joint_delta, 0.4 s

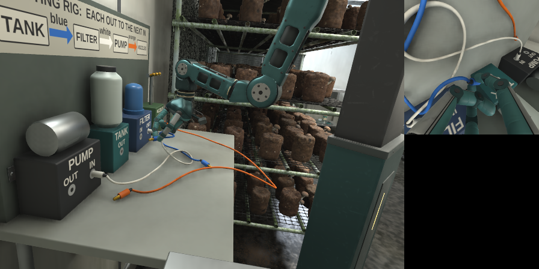R joints -21 9 97 0 -106 -68, 408 220 80, 1 64 -77, 1 77 64, 22, tips 0 30 106, 13 8 154, -12 7 154. Torso joints 811. Base. Camera -246 669 333, 69 -67 -28, -68 -73 9

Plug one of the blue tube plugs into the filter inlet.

R521499505500495648485t500499500i479488488m522487486 B500500500
